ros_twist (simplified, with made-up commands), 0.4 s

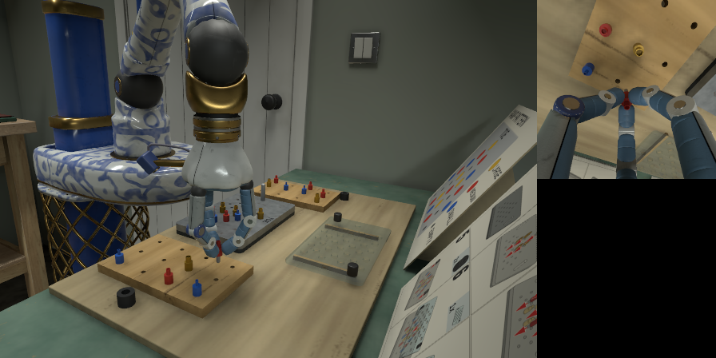R 500 -271 75, 0 0 -100, 1 100 0, 7, tips 0 -11 146, 10 5 146, -10 6 146. Base. Camera 764 -625 301, -45 85 -28, 88 48 3

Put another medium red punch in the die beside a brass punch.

twist: {linear: {x: -0.103, y: 0.193, z: 0.043}, angular: {x: 0.00, y: 0.00, z: 0.00}}
gripper: {position: 0.000}
thumb: {thumb_x: 0.000, thumb_y: 0.000, thumb_z: 0.000}
index: {index_x: 0.000, index_y: 0.000, index_z: 0.000}
middle: {middle_x: -0.002, middle_y: 0.001, middle_z: 0.001}
cmd_vel: {linear: {x: 0.000, y: 0.000}, angular: {z: 0.000}}
